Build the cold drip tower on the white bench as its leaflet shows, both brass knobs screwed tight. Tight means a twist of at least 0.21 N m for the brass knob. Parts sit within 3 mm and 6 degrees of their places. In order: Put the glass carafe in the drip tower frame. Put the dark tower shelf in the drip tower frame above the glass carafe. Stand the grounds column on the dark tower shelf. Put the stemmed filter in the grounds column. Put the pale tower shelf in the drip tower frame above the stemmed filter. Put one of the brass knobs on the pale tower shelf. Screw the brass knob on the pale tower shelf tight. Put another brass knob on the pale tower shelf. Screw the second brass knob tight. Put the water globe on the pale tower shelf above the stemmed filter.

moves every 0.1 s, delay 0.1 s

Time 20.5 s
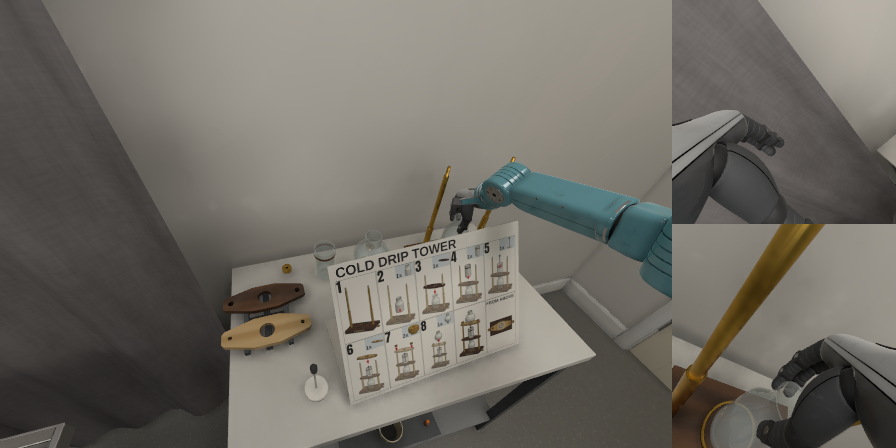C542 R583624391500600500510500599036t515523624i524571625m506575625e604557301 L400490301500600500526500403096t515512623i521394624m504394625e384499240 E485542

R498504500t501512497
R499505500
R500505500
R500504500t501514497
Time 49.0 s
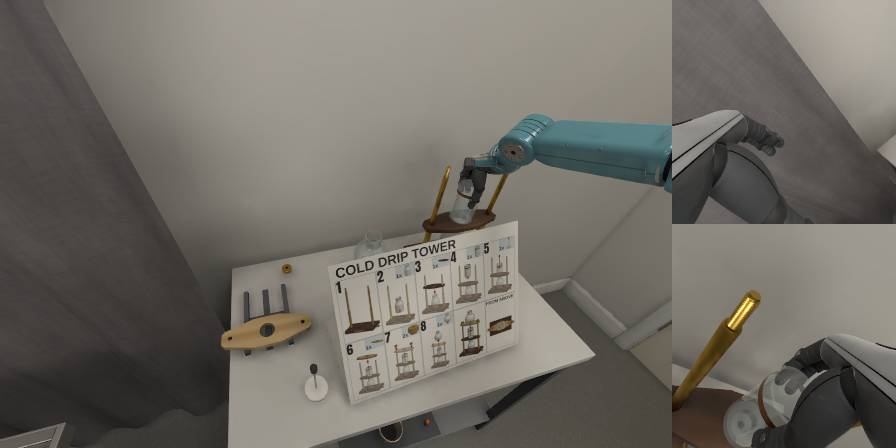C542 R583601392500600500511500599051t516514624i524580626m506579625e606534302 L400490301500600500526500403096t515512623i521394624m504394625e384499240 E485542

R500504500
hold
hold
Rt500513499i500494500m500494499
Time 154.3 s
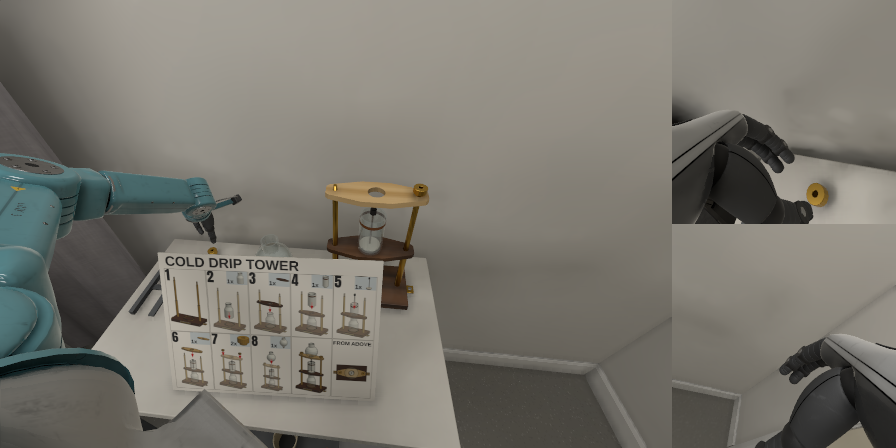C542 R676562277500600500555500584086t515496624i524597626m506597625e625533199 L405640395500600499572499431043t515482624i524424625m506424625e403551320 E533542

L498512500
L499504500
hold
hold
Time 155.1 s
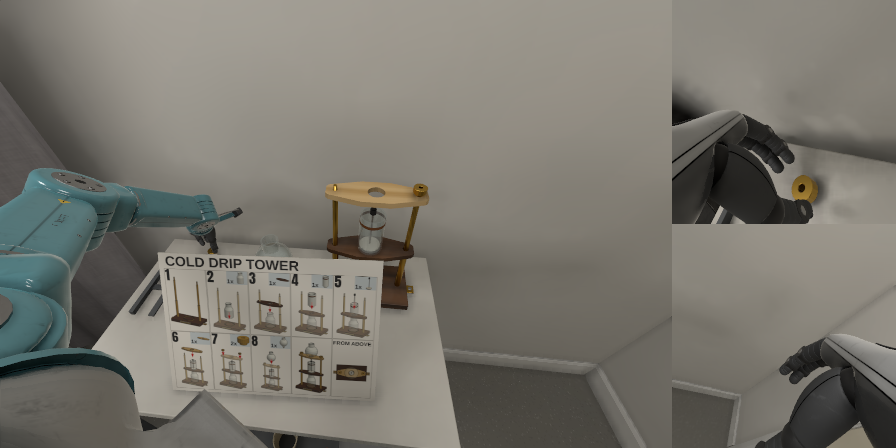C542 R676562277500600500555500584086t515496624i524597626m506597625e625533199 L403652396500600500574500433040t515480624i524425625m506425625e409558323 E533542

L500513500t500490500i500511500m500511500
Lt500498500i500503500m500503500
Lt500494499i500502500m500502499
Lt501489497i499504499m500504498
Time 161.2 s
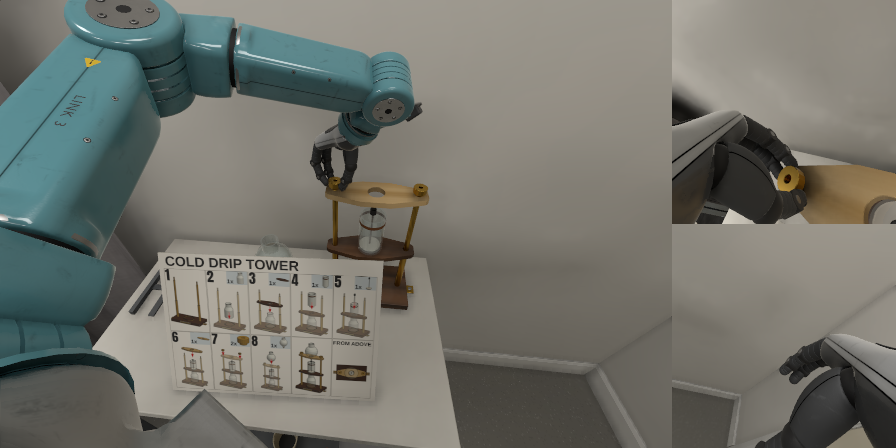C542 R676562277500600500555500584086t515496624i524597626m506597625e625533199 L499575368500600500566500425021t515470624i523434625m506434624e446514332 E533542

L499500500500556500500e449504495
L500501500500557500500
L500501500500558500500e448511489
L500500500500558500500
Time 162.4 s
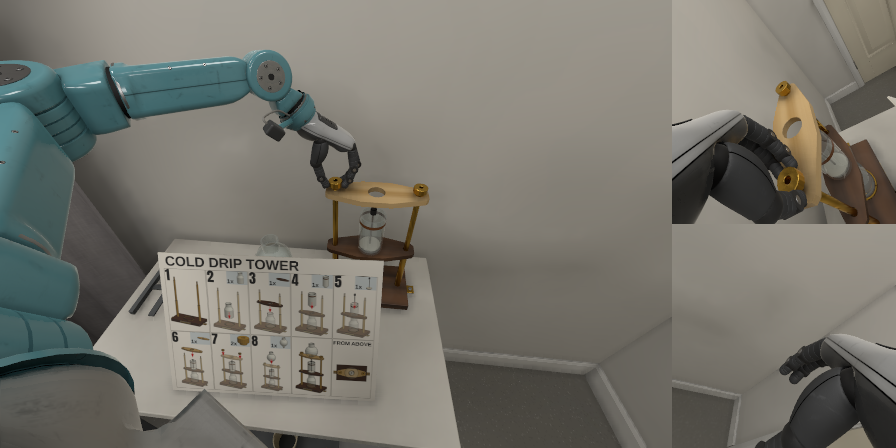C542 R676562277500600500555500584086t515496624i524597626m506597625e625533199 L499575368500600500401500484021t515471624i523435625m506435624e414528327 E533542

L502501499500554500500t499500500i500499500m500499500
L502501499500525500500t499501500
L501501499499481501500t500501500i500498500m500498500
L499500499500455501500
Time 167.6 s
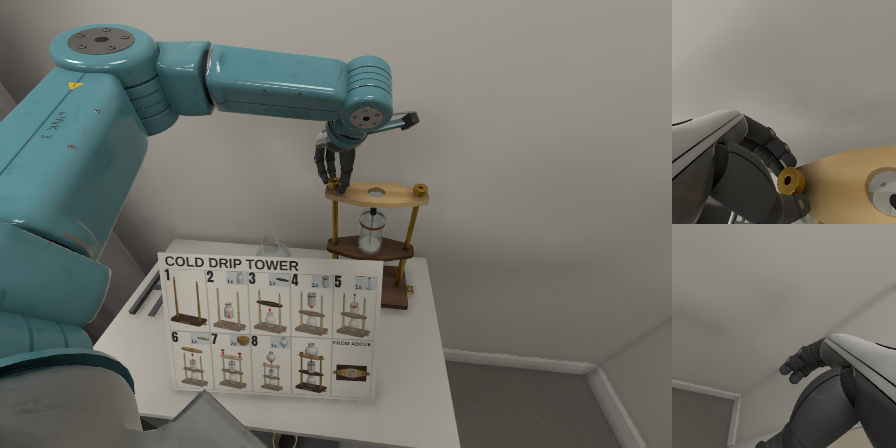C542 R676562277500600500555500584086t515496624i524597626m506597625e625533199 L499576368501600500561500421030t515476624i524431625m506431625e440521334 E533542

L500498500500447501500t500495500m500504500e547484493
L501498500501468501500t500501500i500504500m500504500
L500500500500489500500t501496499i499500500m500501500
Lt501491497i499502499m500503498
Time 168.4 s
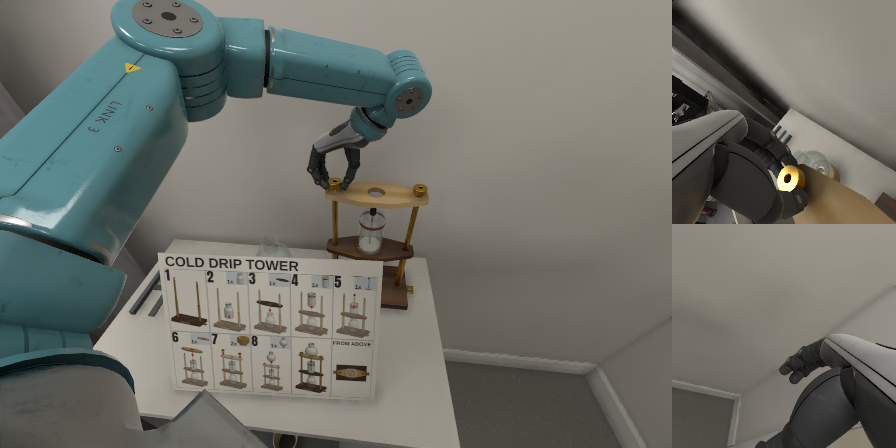C542 R676562277500600500555500584086t515496624i524597626m506597625e625533199 L499576368500600500595500469021t515471624i523434625m506435625e458515332 E533542

L499500501500536500500
L500500500500552500500e460490498
L500500500500557500500
L500500501499557500500
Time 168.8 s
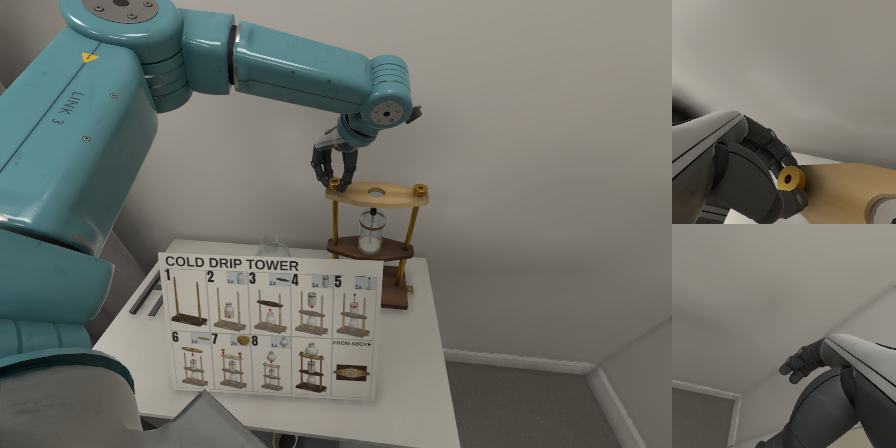C542 R676562277500600500555500584086t515496624i524597626m506597625e625533199 L499576368500600500565500424021t515470624i523434625m507435625e449513332 E533542

L500500501499557500500e446507494
L500500500500557499500
L501500500500557499500
L501500500500554500500e459516489
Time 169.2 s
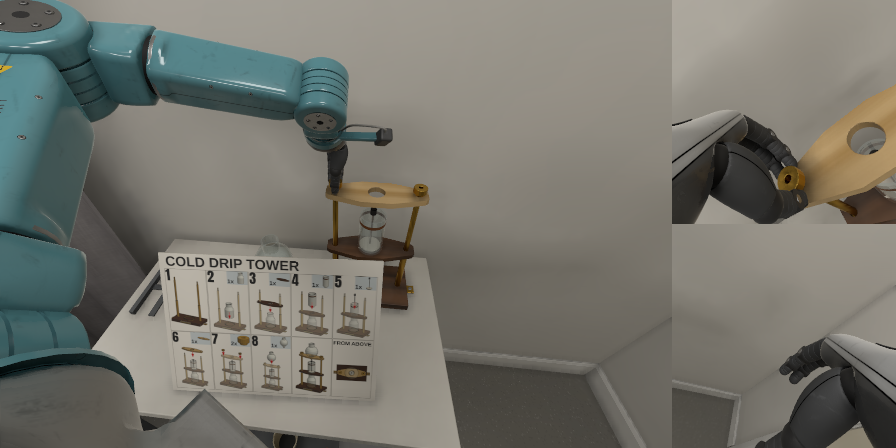C542 R676562277500600500555500584086t515496624i524597626m506597625e625533199 L499576368500600500488500401021t515470624i523434625m506435625e427515329 E533542

L501500500500551500500
L501500499500548499500
L501500499500546499500
L502500499500545500500
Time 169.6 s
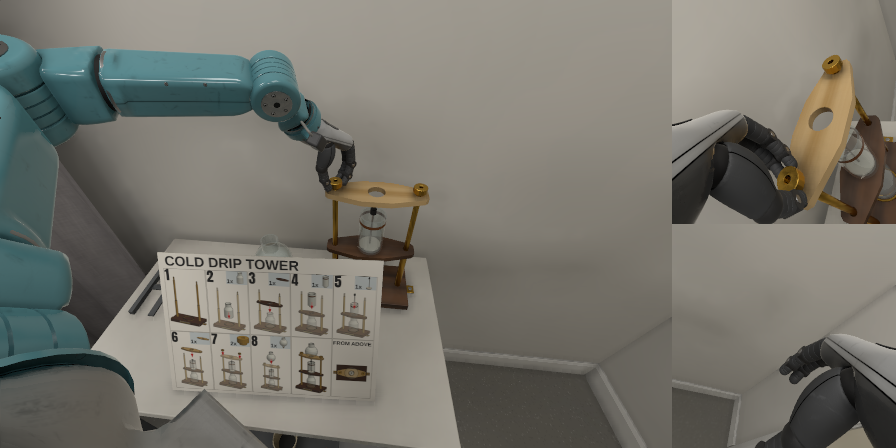C542 R676562277500600500555500584086t515496624i524597626m506597625e625532198 L499576367500600500425500433021t515470624i523434625m506435625e413522325 E533542

L502500499500545500500e506515507
Re500498500 L502500499500547500500e514521511
L501500499500549500500t501492498i500503499m500503499
L501500499499553500500t500498500i500501500m500501500
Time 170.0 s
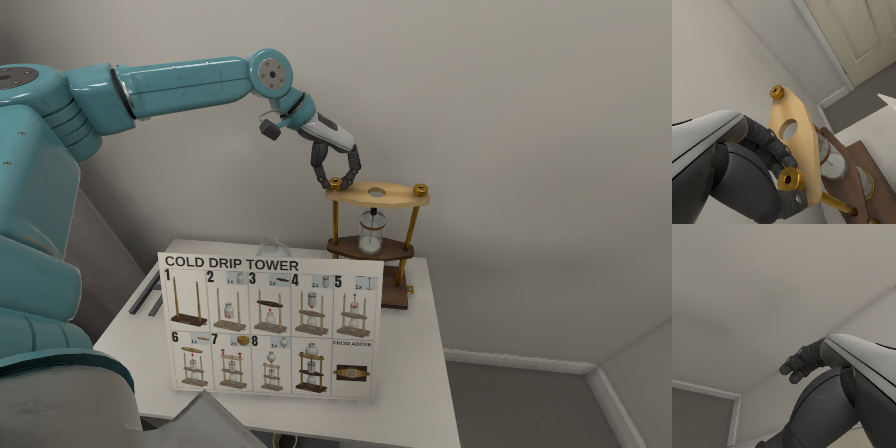C542 R676562277500600500555500584086t515496624i524597626m506597625e625532198 L499576368500600500400500493021t515471624i523435625m506435625e415528328 E533542

L502500498499543500500t500501500i500499500m500499500
L501500498500503500500t500501500i500499500m500498500
L500501499500465501500t499500499i500497500m500497500
L499501499500451501500t499500499i500497500m500497500
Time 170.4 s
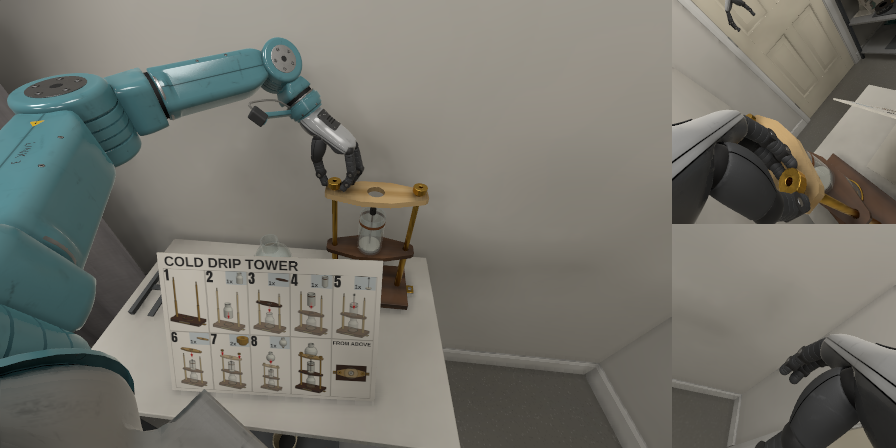C542 R676562277500600500555500584086t515496624i524597626m506597625e625532198 L499576368500600500401500513026t515474625i524433625m506434625e420531330 E533542

L500500499500451500500i500499500
L501500499500453500500t500501500
L500500499500454500500t500502500m500499500e493490494
L500500500500453500500
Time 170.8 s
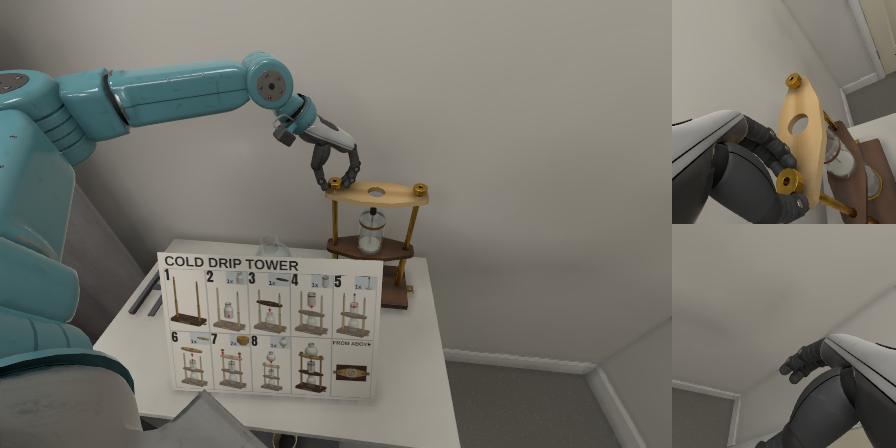C542 R676562277500600500555500584086t515496624i524597626m506597625e625532198 L499576367499600500411499454028t514475624i524432625m506432625e413530327 E533542

L500499500500452499500i500499500
L501500501500450499500t501500500
L501500501500447500500t501500500e531485511
L500500501500444501500
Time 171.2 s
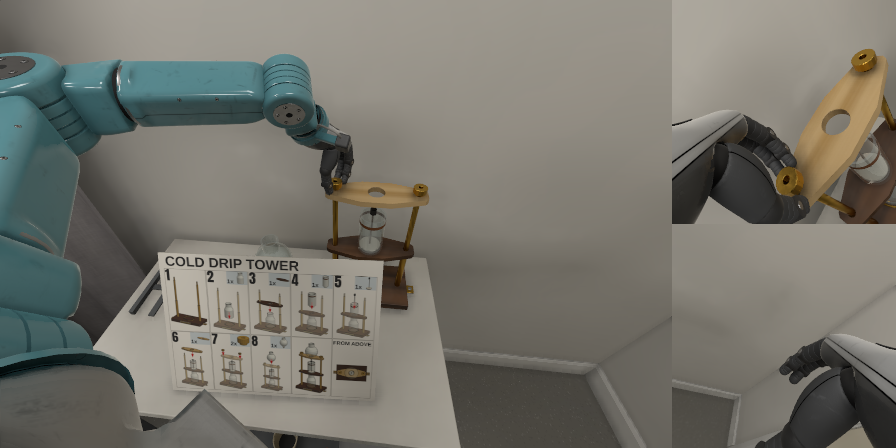C542 R676562277500600500555500584086t515496624i524597626m506597625e625532198 L499576367500600499471499404030t515476624i524431625m506431625e420524329 E533542

L500499500500443501500
L500500500500442501500m500499500e552491511
L500500500500442501500
L500501499500443501500t500498500i500501500m500502500e554487502
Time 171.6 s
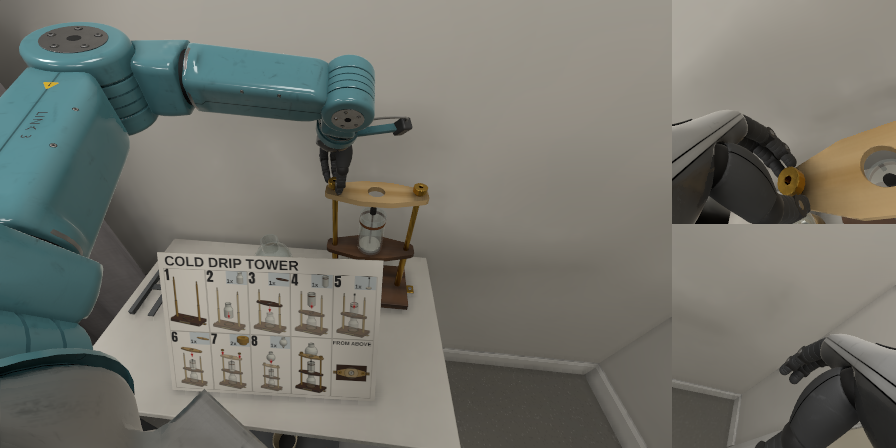C542 R676561277500600500555500584086t515496624i524597626m506597625e625532198 L499575368501600500542500409030t515476624i524431625m506431625e434520333 E533542

L501502499499443501500t500496500i500503500m500504500e555478495
L500499500500450501500t500496500e547484494
L500498500501488501500t500496500i500503500m500504500
L500500500500530500500t500499500i500501500m500501500
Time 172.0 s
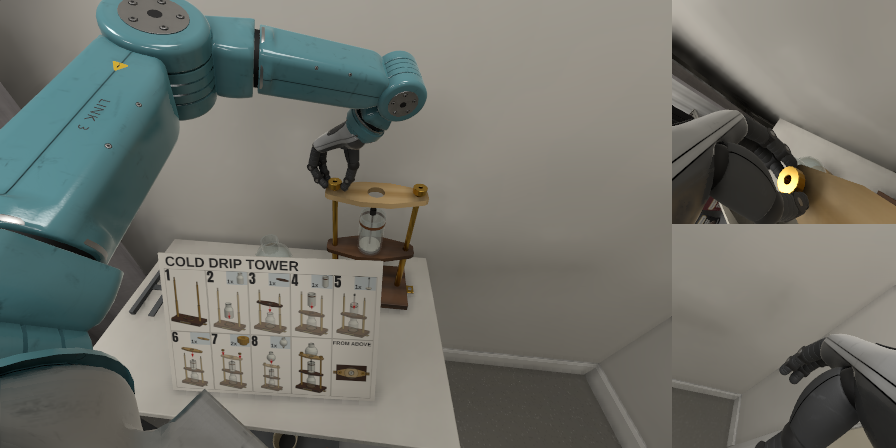C542 R676562277500600500555500584086t515496624i524597626m506597625e625532199 L499576368500600500591500459025t515473624i524433625m506433625e455515332 E533542

L499500499499553500500t500496499m500502499
L500500499500557500500t500490497i499503499m500504498
L500500500500557500500t500486496i499505499m500505498
L501500500500557499500t500488497i499506499e445508492
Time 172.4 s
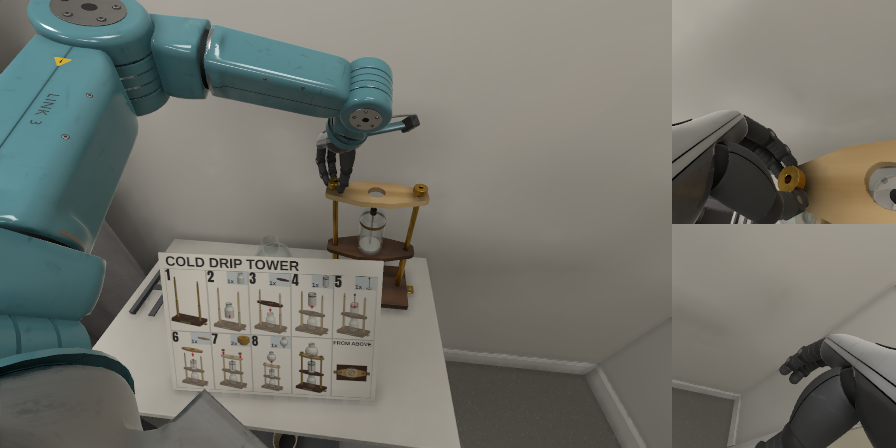C542 R676562277500600500555500584086t515496624i524597626m506597625e625532199 L499576368499600500541500409022t516471624i523434625m506435625e442514332 E533542

L500500500500557499500t500488497m500506498
L501500500500557500500t501488497i500506498
L501500500500553500500
L501500500499550499500e473514491
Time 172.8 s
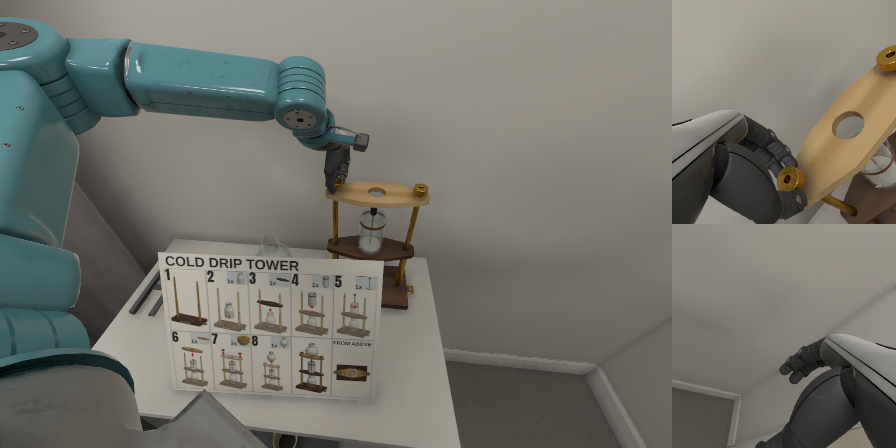C542 R676562277500600500555500584086t515496624i524597626m506597625e625532198 L499576368499600500461500408021t515471624i524435625m506435625e421519328 E533542

L501500499499547499500
L501500499500545500500
L501500499500545500500
L501500500500546500500e508515508
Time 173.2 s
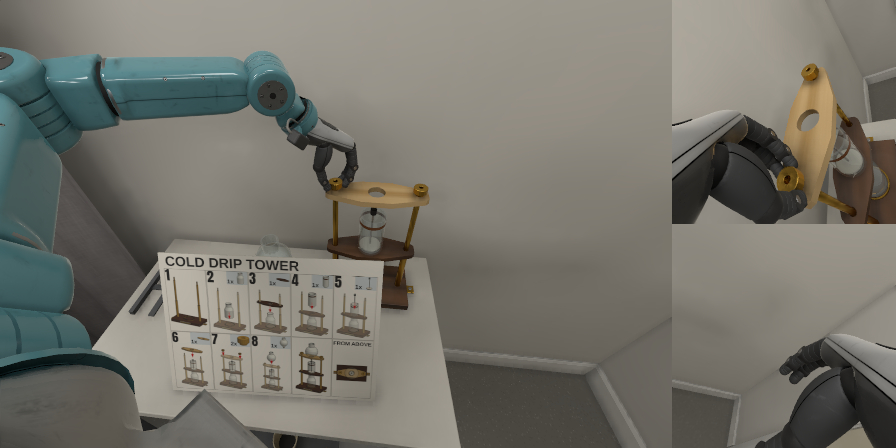C542 R676562277500600500555500584086t515496624i524597626m506597625e625532198 L499576368499600500412499452021t515471624i524435625m506435625e413524326 E533542

Re500501501 L501500499500547500500i499505499e517520512
L501500499500550500500t500494499i499502500m500503500
L501500499500554500500t499500500i500499500m500499500
L501500498500529500500t500501500
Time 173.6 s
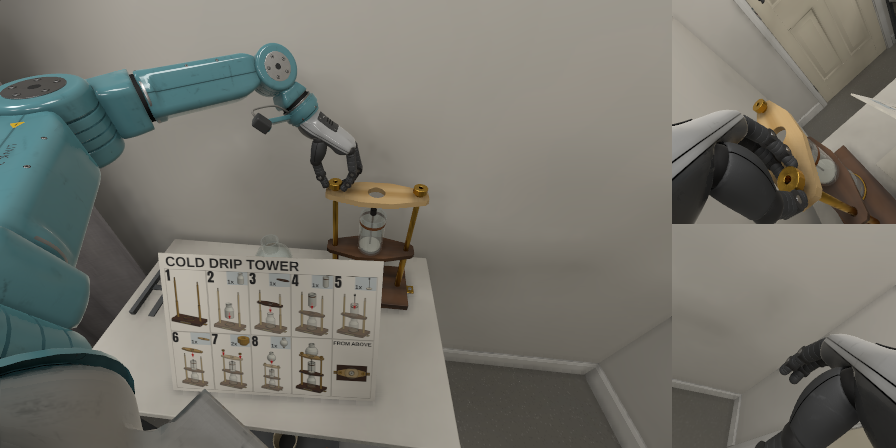C542 R676562277500600500555500584086t515496624i524597626m506597625e625533199 L499576368500600500402500519022t515471624i524434625m506435625e419531330 E533542

L501500498500485500500t500501500i500498500m500498500
L500500499500456501500t500500499m500497500
L499500499500450500500i500499500e469491486
L500500499500452500500
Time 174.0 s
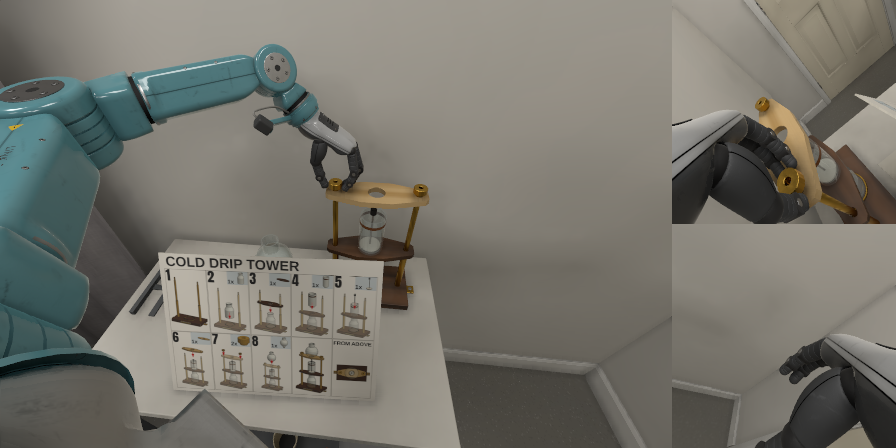C542 R676562277500600500555500584086t515496624i524597626m506597625e625533199 L499576368499600500401499487026t515474624i524433625m506432625e416531329 E533542

L501500499500454500500
L500500500500454499500
L500500500500453499500
L500500500500451500500t500501500
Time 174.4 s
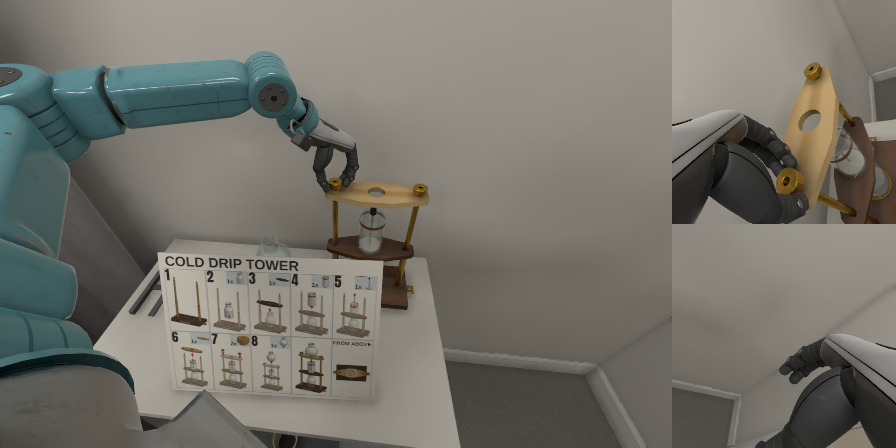C542 R676562277500600500555500584086t515496624i524597626m506597625e625533199 L499576367500600500424500435027t515474624i524433625m506432625e412528326 E533542

L501500501500449500500e524486509
L501500501500446500500
L500500500500443500500i500499500
L500500500500442501500t500501501m500499501e551487512
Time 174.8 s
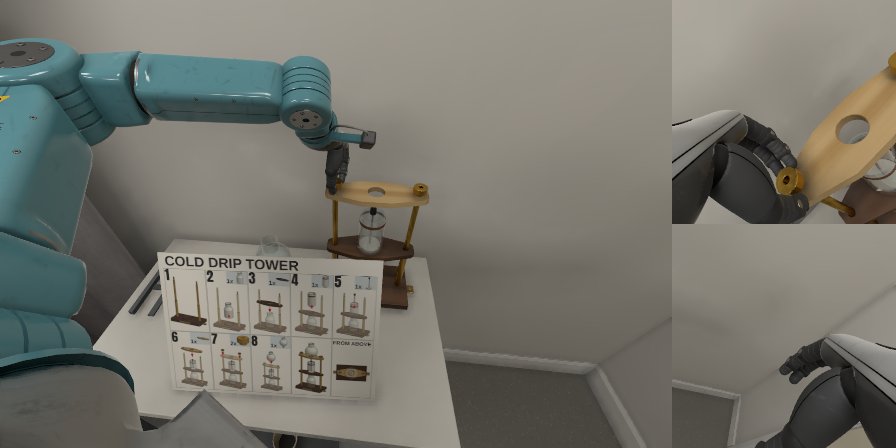C542 R676562277500600500555500584086t515496624i524597626m506597625e625533199 L499576367500600499489499401027t515474624i524433625m506432625e421523330 E533542

L500500500500442501500i500498501
L500500500500443501500e553493506
L500501499499443501500t500496500i500503501m500505500e554486500
L500500499500442501500t500495500i500505500m500506500e554480494
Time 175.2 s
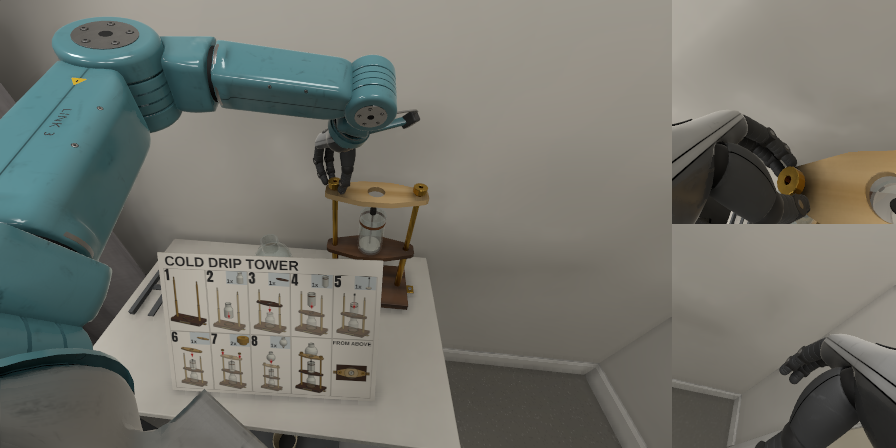C542 R676562277500600500555500584086t515496624i524597626m506597625e625532199 L499576368501600500566499425030t515475624i524431626m506431626e442519334 E533542

L501498499501453501500t500498500i500502500m500501500
L501499500500475501500t501494499i500503499m500502499
Lt502489497i499505498m500505497
Lt502488497i499506498
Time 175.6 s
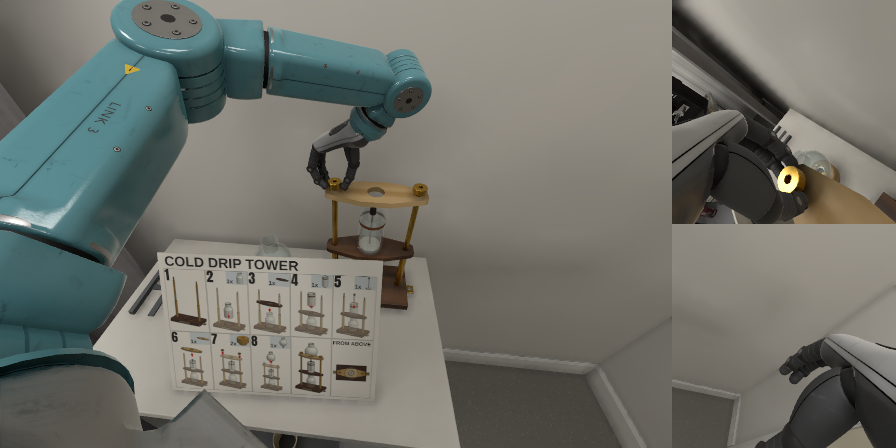C542 R676562277500600500555500584086t515496624i524597626m506597625e625533198 L499576367500600500595500469023t515472624i524434625m506434625e458516332 E533542

Lt501491498i499504499m500503499
L500500500500503500500t501491498m500504499
L499500500500521499500i499505499e486491499
L499500500500542499500
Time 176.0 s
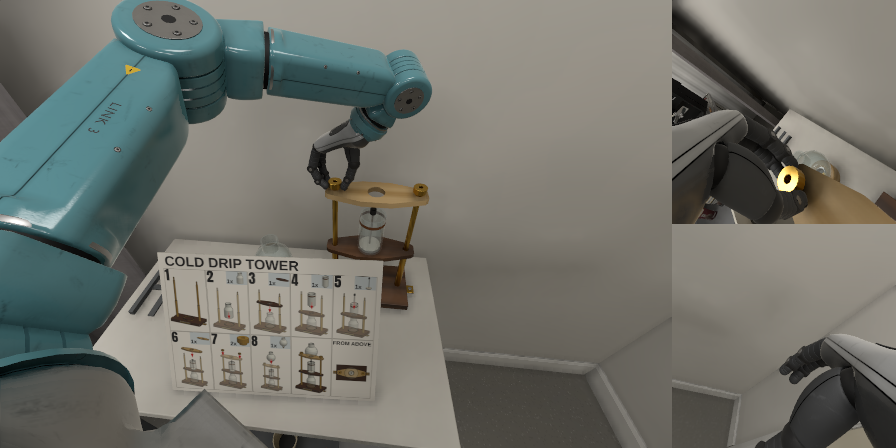C542 R676562277500600500555500584086t515496624i524597626m506597625e625533199 L499576368500600500594500465022t515471624i524434625m507435625e458516332 E533542

L499500500500554500500
L500500500500557500500t501489497
L500500500500557500500t500487496i499506498m499505498e448502495
L500500500500556499500
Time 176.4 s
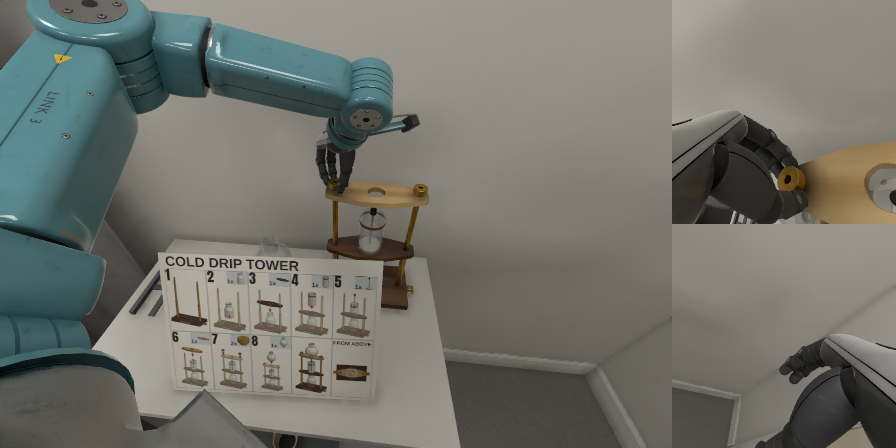C542 R676562277500600500555500584086t515496624i524597626m506597625e625533199 L499576368500600500542500409021t515471624i524435625m507435625e442513332 E533542

L500500500500556499500e447512490
L500500500500557500500
L501500500500554500500
L501500500500550500500i499507498
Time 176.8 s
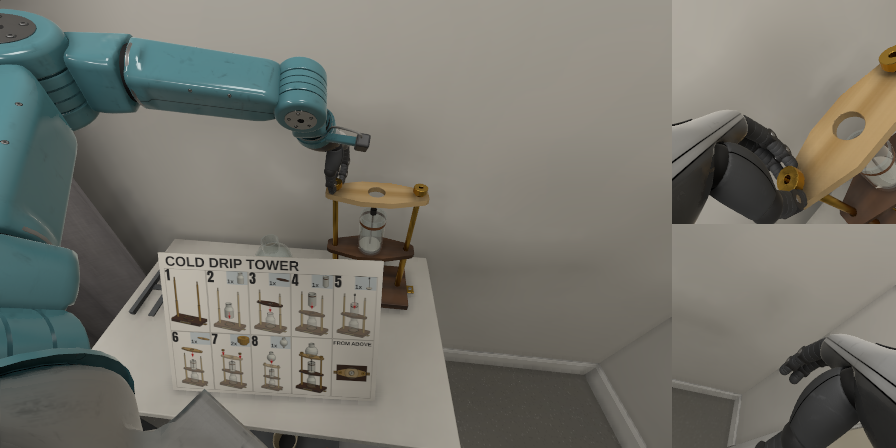C542 R676562277500600500555500584086t515496624i524597626m506597625e625533199 L499576367499600500463500407021t515470624i524434625m506435625e421517328 E533542

L501500500500547500500e482511494
L501500500500545499500t501487496
L501500500500545499500
L501500500500546500500e507520509
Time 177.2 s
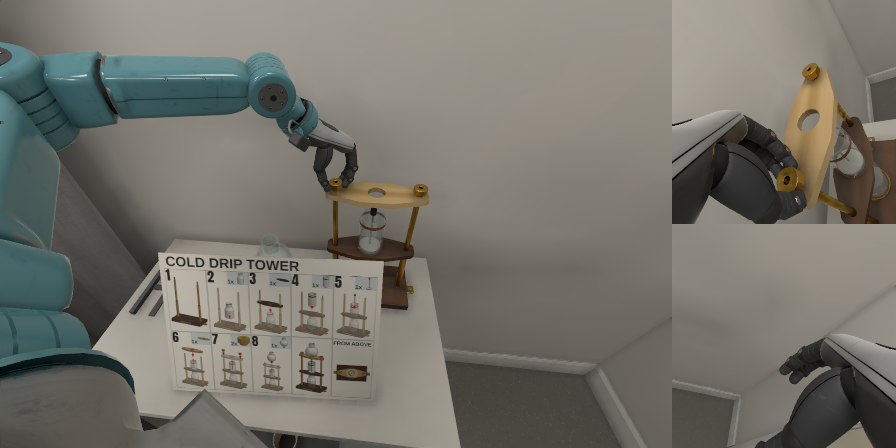C542 R676562277500600500555500584086t515496624i524597626m506597625e625533199 L499576368500600500413500450021t514471624i523435625m506435625e413523326 E533542

Re500500500 L501499500500547501500e517524513
L501500499500550500500t501493498i500503499m500503499
L501500499500554500500t499500500i499500500m500499500
L501499499500532500500t500501500i500499500
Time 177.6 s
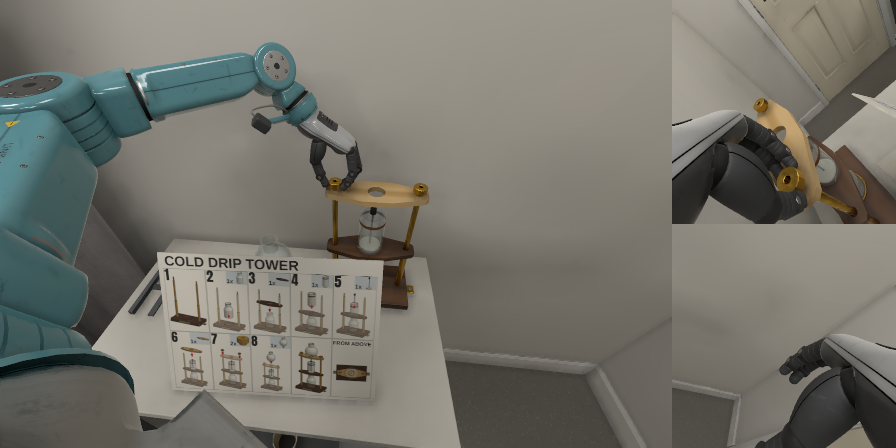C542 R676561277500600500555500584086t515496624i524597626m506597625e625532198 L499576368500600500402500517021t515471624i524435625m506435625e419531330 E533542

L501500499499489501500t499501500i500498500m500498500
L500500499500458501500t499501499i500497500m500497500
L499500498500451500500i500498500
L500500499500452500500e476490488
